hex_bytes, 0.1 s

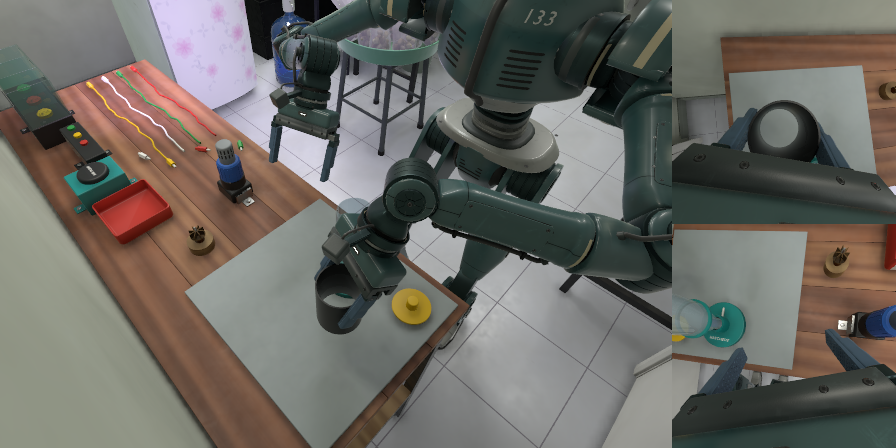R -72 522 585, -21 89 -40, -89 0 46, 110. L 2 505 277, -42 88 -20, -44 -1 90, 73. Base. Camera 683, 0 77 64, 100 -1 0

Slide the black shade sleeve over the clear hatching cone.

80080080080080080000682C87C6FF7E58068335E6800800800
